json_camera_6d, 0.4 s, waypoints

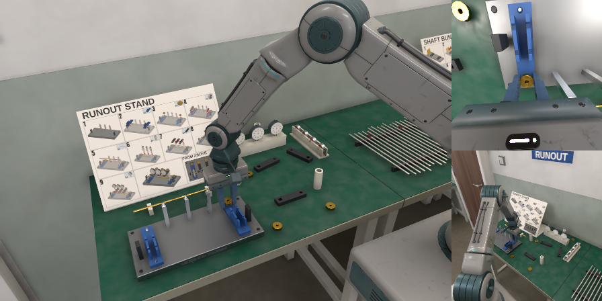R 6 141 927, 5 83 55, -92 25 -29, 25. Base. Camera 668, -6 -83 -55
{"arm": {"position": [0.006, 0.141, 0.927], "rotation": [0.381, 0.492, -0.783, -0.923, 0.252, -0.290], "gripper": 0.025}, "base": [0.000, 0.000, 0.000]}

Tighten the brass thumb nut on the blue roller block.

{"arm": {"position": [0.006, 0.142, 0.927], "rotation": [0.066, 0.545, -0.836, -0.996, 0.083, -0.025], "gripper": 0.000}, "base": [0.000, 0.000, 0.000]}
